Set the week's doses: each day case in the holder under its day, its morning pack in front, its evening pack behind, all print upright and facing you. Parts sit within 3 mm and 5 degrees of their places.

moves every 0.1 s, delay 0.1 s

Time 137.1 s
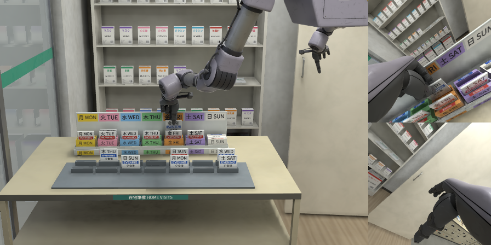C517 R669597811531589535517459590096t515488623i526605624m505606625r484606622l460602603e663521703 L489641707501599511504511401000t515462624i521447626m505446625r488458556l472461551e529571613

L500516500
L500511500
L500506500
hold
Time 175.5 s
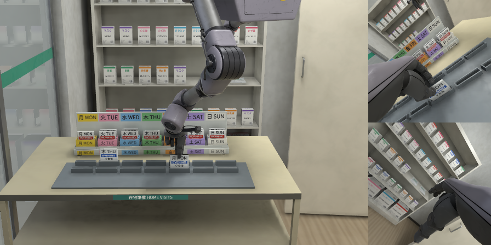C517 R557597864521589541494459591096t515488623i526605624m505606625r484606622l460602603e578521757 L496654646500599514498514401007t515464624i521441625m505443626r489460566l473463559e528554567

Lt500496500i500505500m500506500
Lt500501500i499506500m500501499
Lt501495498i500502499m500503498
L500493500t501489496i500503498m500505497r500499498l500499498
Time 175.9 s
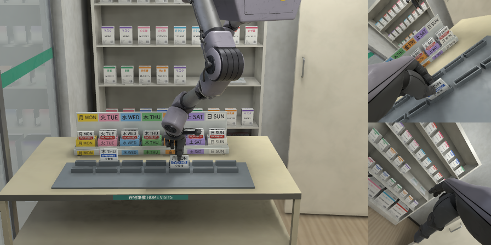C517 R558597864521589541494459591096t515488623i526605624m505606625r484606622l460602603e578521757 L496655646500599514498514401002t515464625i521446626m505446626r489460566l473463559e528555568

L500482500t502483494i500504497m500507497r500500497l500500497
L495468503t502485495i500506498r500500497
L488458507i499507497r500500497l500500498
L477457513m500507496r500500497l500500498
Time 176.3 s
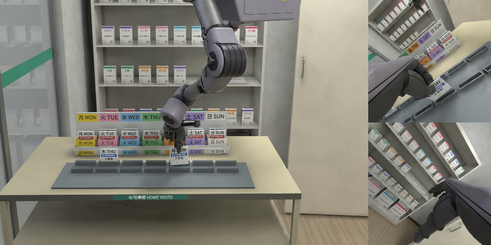C517 R558597864521589541494459591096t515488623i526605624m505606625r484606622l460602603e578521757 L495648646500599514498514401000t515461624i521445625m505447626r489460563l473463557e529552566

L469463518t501487495r500500497l500500498
L462468523
L459474524500499500500m500507497r500499497l500499498
L457479525
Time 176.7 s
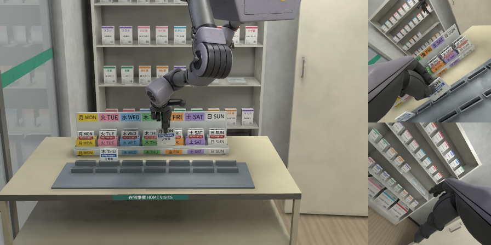C517 R558597864521589541494459591096t515488623i526605624m505606625r484606622l460602603e578521757 L481630655500599514498514401000t515461624i521445625m505447625r489460559l473463554e519552562

L457483526
L455486527r500499498l500499498
L454489527
L455492526500499500500
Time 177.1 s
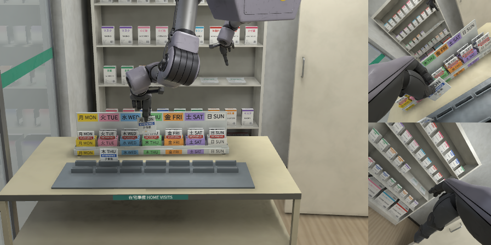C517 R557597864521589541494459591096t515488623i526605624m505606625r484606622l460602603e578521757 L462623666500599514499514401000t515461624i521445625m505447626r488458557l473461552e497556565

L453494527
L454496527r500499500l500499499
L454498527500499501500
L454499528
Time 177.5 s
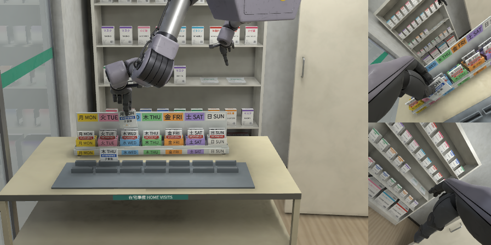C517 R558597864521589541494459591096t515488623i526605624m505606625r484606622l460602603e578521757 L442621678501599514500514401000t515461624i521445625m505447626r488458556l472460551e478560575

L454500527500499500500
L453502527
L454505526
L455510526500499501500
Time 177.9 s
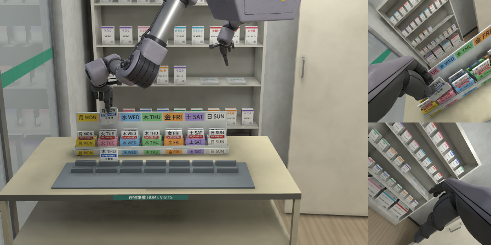C517 R557597864521589541494459591096t515488623i526605624m505606625r484606622l460602603e578521757 L422621690501599514501514401000t515461624i521445625m505447626r488457556l472460550e467564592

L455515525
L459522522
L465527519
L475527514
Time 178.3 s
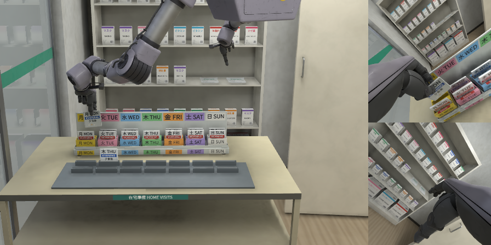C517 R557597864521589541494459591096t515488623i526605624m505606625r484606622l460602603e578521757 L405628699500599514501514401000t515461624i521445625m505447626r488457556l472460550e459566613

L485523510
L494515504
hold
L500501499500499500500
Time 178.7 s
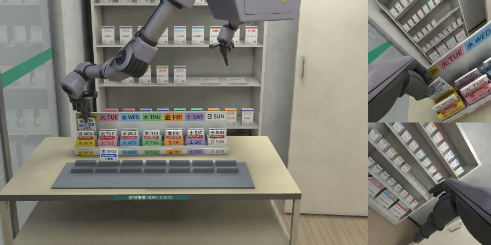C517 R558597864521589541494459591096t515488623i526605624m505606625r484606622l460602603e578521757 L398637704500599514501514401000t515461624i521445625m505447626r488457556l472460550e456564628

hold
L500500500
L500501500499502502500
L500503500498504503500
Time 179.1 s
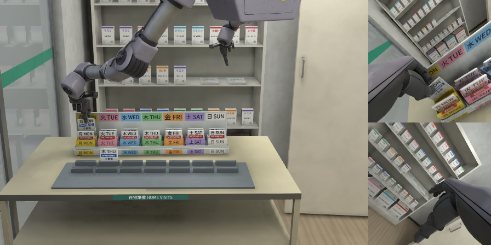C517 R558597864521589541494459591096t515488623i526605624m505606625r484606622l460602603e578521757 L398637704500599514502514401000t515461624i521445625m505447626r488457556l472460550e456564628

L501504500497505503500
L501504500497505503500
L500506500498504503500
L500509500t500487495
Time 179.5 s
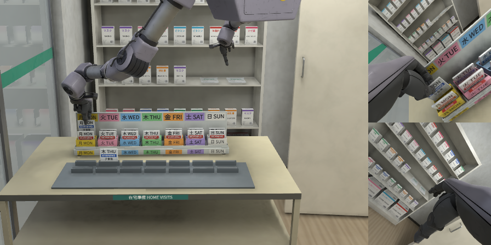C517 R558597864521589541494459591096t515488623i526605624m505606625r484606622l460602603e578521757 L398639704496599510494510401000t515461624i521445625m505447626r488457556l472460550e456564630

L500514500
L500518500
L500516500
L500512500
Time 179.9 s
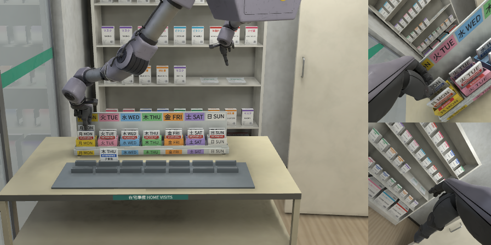C517 R558597864521589541494459591096t515488623i526605624m505606625r484606622l460602603e578521757 L398645704495599510493510401000t514461624i521445625m505447626r488457556l472460550e455563635

L500507499
hold
hold
hold
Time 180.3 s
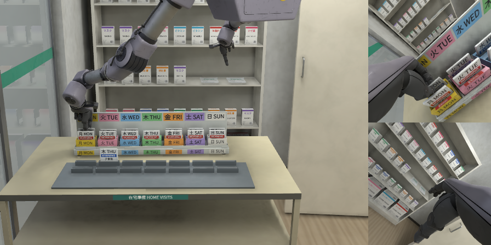C517 R558597864521589541494459591096t515488623i526605624m505606625r484606622l460602603e578521757 L398648704495599510493510401000t514461624i521445625m505447626r488457556l472460550e455562638

L500501500t500494498i500504499m500504498
Lt500499500i500501500m500501500
Lt500501500i500499500m500499500
hold
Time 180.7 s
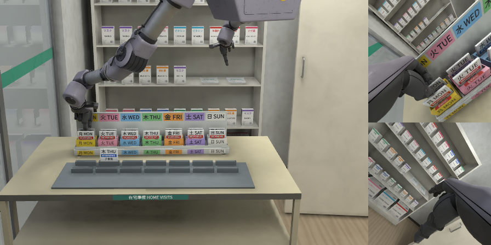C517 R558597864521589541494459591096t515488623i526605624m505606625r484606622l460602603e578521757 L398648704495599510493510401001t514462624i521445625m505447626r488457556l472460550e455562638

Lt500500499i500499500m500499500
L500499500t500501500i500498500m500499500
L500494500t500502500i500498500m500497500
L499487500m500498500
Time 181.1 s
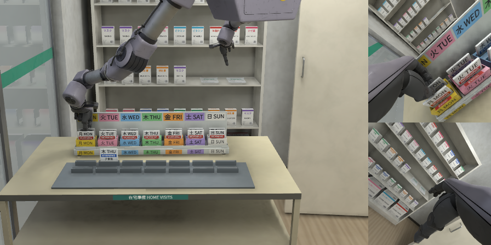C517 R558597864521589541494459591096t515488623i526605624m505606625r484606622l460602603e578521757 L398648704495599510493510401004t514464624i521443625m505445626r488457556l472460550e455562638

L499476500t500501500i500499500m500497500r500501503l500501503
L500470500i500499500r500501505l501502505
L501479500r500501505l501502507
Lr500501505
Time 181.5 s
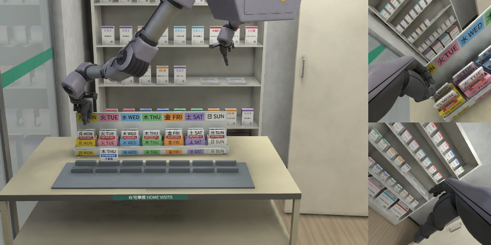C517 R557597864521589541494459591096t515488623i526605624m505606625r484606622l460602603e578521757 L398638704495599510493510401008t514465624i521442625m505442626r488458560l473462554e456564631

Lr500501505l500500504
Lm500500499r500501504l500500502
hold
L501500499t501501501i500499500m500498500
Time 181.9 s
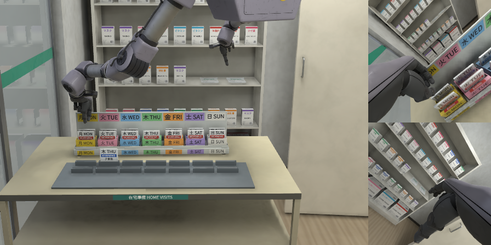C517 R558597864521589541494459591096t515488623i526605624m505606625r484606622l460602603e578521757 L398637704495599510493510401008t514465624i521441625m505441625r489460565l473462559e456564629

L505502493t501505500i500495500m500495500
L510505485501499499500m500495500
L518508474t500504500
L524510466501499499500
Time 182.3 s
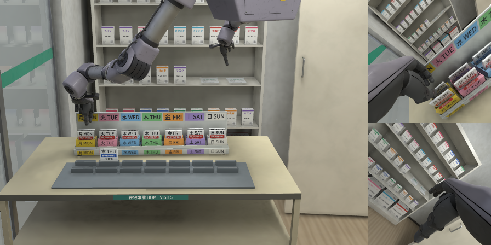C517 R558597864521589541494459591096t515488623i526605624m505606625r484606622l460602603e578521757 L401638700496599511494510401017t515469624i522437625m505437625r489460566l473462559e458565625

L528511461501499498500
L528511461502498498500
L527511461502498498500
L528512461501499498500
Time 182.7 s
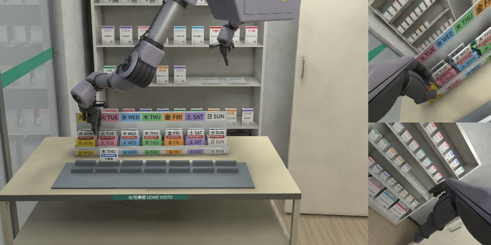C517 R558597864521589541494459591096t515488623i526605624m505606625r484606622l460602603e578521757 L412643683497599512497512401019t515471624i522436625m505436625r489460566l473462559e464566604

L527511462501499498500
L526511464501499498500
L520508471501499498500
L515506480
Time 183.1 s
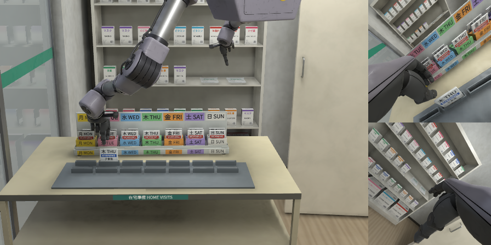C517 R558597864521589541494459591096t515488623i526605624m505606625r484606622l460602603e578521757 L424647667500599514499514401019t515471624i522436625m505436625r489460566l473462559e468562587

L507503490
hold
L500500499
L500500500
Lt500498500i500501500m500501500
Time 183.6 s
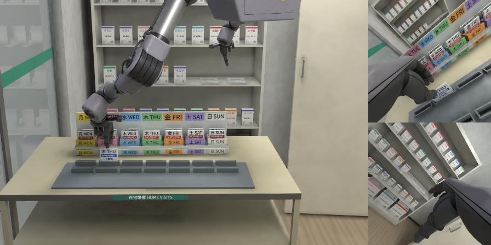C517 R558597864521589541494459591096t515488623i526605624m505606625r484606622l460602603e578521757 L426648663500599514499514401019t515471624i522436625m505436625r489460566l473462559e470560582

L500506501t500495500i500504500m500504500
L501513500501500500500t500494500i500505500m500505500
L501516500t500495500i500505500m500505500
L500515500t500495500i500505500m500505500
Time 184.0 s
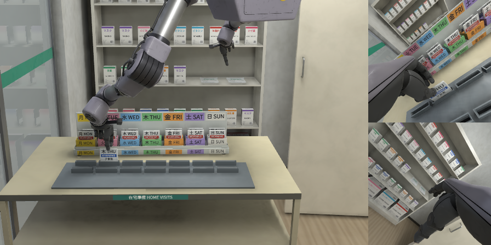C517 R558597864521589541494459591096t515488623i526605624m505606625r484606622l460602603e578521757 L427652663501599515499515401010t515466625i522440625m505440625r489460566l473462559e470562584

L500510500t500495500i500505500m500505500
Lt500495500i499505500m500505500
Lt500500499i499506500m500505500
Lt500495498i500503499m500502499
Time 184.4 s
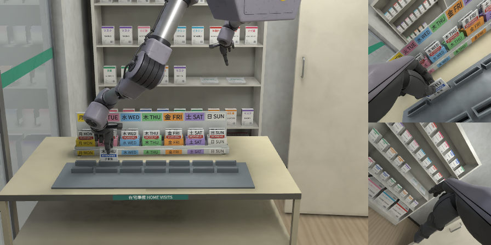C517 R557597864521589541494459591096t515488623i526605624m505606625r484606622l460602603e578521757 L427655663500599515499515401002t515462625i521445626m505445626r489460566l473462559e471563587

L500493500t501489496i500504497m500503497r500500498l500500498
L500482500t502482494i500505497m500504497r500500497
L504469506t502484494m500505497l500500497
L511460514t502487495i499508497m500506497r500500497
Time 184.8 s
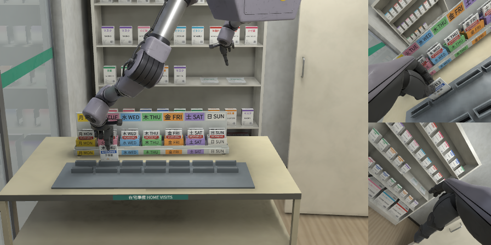C517 R558597864521589541494459591096t515488623i526605624m505606625r484606622l460602603e578521757 L427650663500599515499515401000t515460624i521445626m505445625r489460563l473462557e470562584

L519459523r500500497l500500498
L525463529500500500500t501488496l500500498
L531468535r500500497l500500498
L532475537500499500500
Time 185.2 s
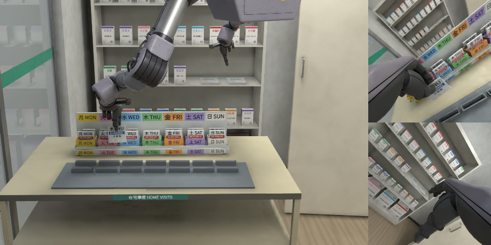C517 R558597864521589541494459591096t515488623i526605624m505606625r484606622l460602603e578521757 L436633674500599514499514401000t515460624i521445625m505445625r489460560l473462555e473560579

L533480539r500499497l500499498
L533485541500499500500
L534492541500499500500
L535499540r500499499l500499498
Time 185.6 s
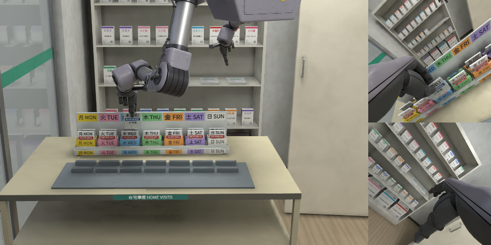C517 R557597864521589541494459591096t515488623i526605624m505606625r484606622l460602603e578521757 L448626688500599514500514401000t515460624i521445625m505445625r488459557l473462553e490571590

L534511536500499500500
L532524530
L523527520
L513524511500499500500
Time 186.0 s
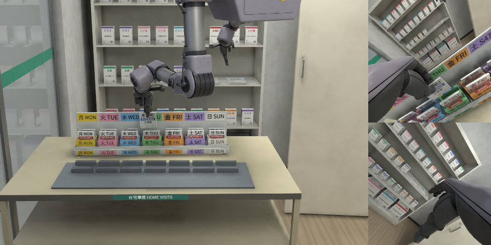C517 R558597864521589541494459591096t515488623i526605624m505606625r484606622l460602603e578521757 L463630703500599514502514401000t515460624i521445625m505445625r488458556l472461551e510578610

L505514504
L502506501
hold
hold
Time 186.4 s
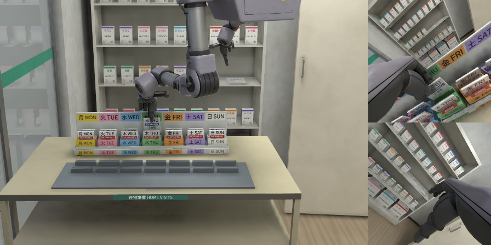C517 R558597864521589541494459591096t515488623i526605624m505606625r484606622l460602603e578521757 L466637706500599514503514401000t515460624i521445625m505445625r488458556l472461551e514578614

L501503500497502501500
L501507500495504502500
L500509501
L500511500
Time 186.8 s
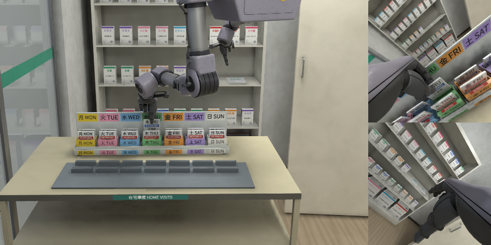C517 R558597864521589541494459591096t515488623i526605624m505606625r484606622l460602603e578521757 L466639706498599510499510401000t515460624i521445625m505445625r488458556l472461551e514578616

L501515499
L500518500
L500516500
L500511500
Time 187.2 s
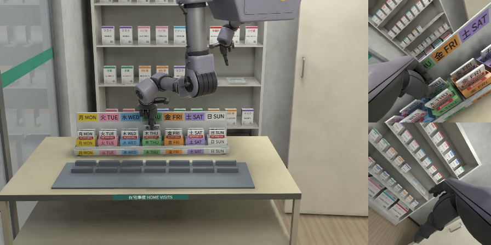C517 R558597864521589541494459591096t515488623i526605624m505606625r484606622l460602603e578521757 L466646706498600510499510400000t515460624i521445625m505445625r488458556l472461551e513578617

L500506500
hold
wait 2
Lt501494498i500504499m500503499
L500501500t499500500i500501500m500501500
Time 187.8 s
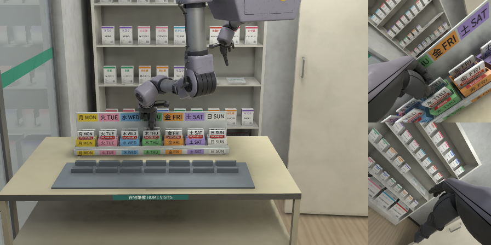C517 R558597864521589541494459591096t515488623i526605624m505606625r484606622l460602603e578521757 L466648706498599510499510401000t515460624i521445625m505445625r488458556l472461551e513578618

Lt500501500i500499500m500499500
hold
Lt500500499i500499500m500499500
L500499500t500501500i500499500m500499500
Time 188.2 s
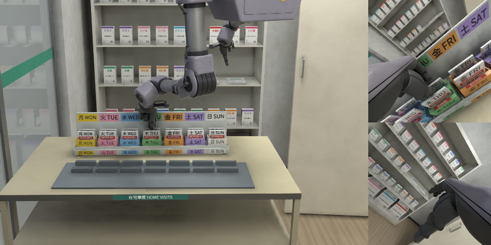C517 R558597864521589541494459591096t515488623i526605624m505606625r484606622l460602603e578521757 L466648706498599510499510400003t515462624i521444626m505444625r488458556l472461551e513578618

L500494500t500502500i500498500m500498500
L500486500
L500476500i500498500r500501503l500501502
L500470500t500501500m500499500r500501505l500501504
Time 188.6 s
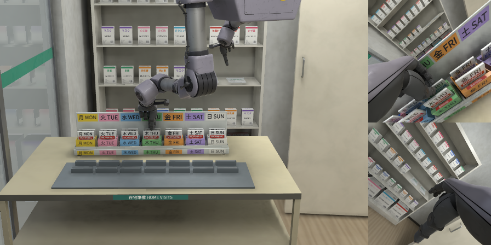C517 R558597864521589541494459591096t515488623i526605624m505606625r484606622l460602603e578521757 L466645706498599510499510400006t515464624i521442626m505442625r488458556l472461551e513578617

L500479500r500502506l500501506
L500492500r500501506l500501505
Ll500501504
Lr500500503
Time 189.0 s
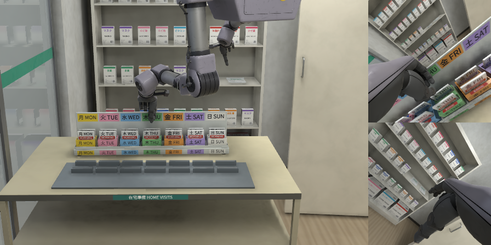C517 R558597864521589541494459591096t515488623i526605624m505606625r484606622l460602603e578521757 L466637706498599510499510400008t515465624i522441626m505441625r489460563l473462557e515578616

Ll500500502
L500495495t500504500i500497499m500497500
L501485488502500500500t500507500i501494499m500493500
L501474478504500500500t500510500i501491500m500490500
